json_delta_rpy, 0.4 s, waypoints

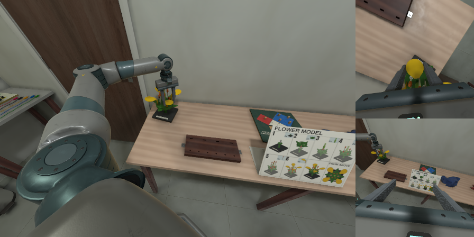R 350 -358 1480, 63 46 -62, 60 -80 2, 128. L 580 509 1036, 4 -1 -100, -90 44 -4, 58. Base. Head 39 44. Camera 115 52 1514, 56 45 -70, 63 -77 0

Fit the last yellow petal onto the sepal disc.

{"right": {"position": {"x": 2.5, "y": -1.0, "z": -0.8}}, "left": {"position": {"x": 8.0, "y": -3.3, "z": -2.0}, "rotation": {"roll": 2.2, "pitch": 4.0, "yaw": 0.2}, "grip": 0.44}}
